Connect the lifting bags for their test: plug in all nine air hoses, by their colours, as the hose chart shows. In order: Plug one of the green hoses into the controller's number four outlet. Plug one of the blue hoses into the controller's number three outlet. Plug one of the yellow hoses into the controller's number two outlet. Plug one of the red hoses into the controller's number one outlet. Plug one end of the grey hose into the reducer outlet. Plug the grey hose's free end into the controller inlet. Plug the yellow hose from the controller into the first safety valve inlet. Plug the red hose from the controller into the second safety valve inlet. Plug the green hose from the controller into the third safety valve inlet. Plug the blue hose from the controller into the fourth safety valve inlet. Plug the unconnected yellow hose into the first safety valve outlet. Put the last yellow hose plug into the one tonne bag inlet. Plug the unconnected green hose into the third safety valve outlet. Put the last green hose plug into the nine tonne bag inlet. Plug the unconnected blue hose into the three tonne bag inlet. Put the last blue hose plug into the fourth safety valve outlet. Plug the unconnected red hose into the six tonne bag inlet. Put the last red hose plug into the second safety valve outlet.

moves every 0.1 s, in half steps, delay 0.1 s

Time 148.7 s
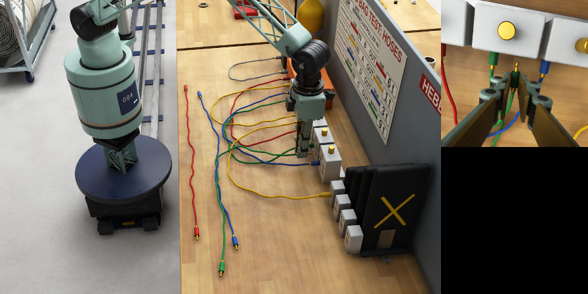C541 R550759546499600500510500401014e468625612

hold
hold
R500498500
R502500499
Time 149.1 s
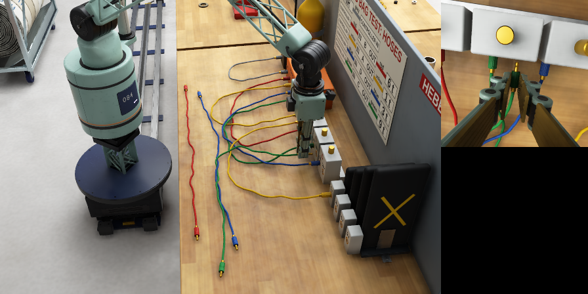C541 R551760546499600500508500400014e468624612

R509500501
R518500503
R520500502
R521502502
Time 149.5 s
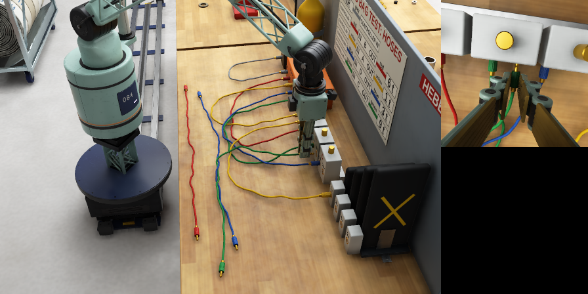C541 R553760546499600500508500400014e469626612

R521502502
R526502503
R524502503
R524502503
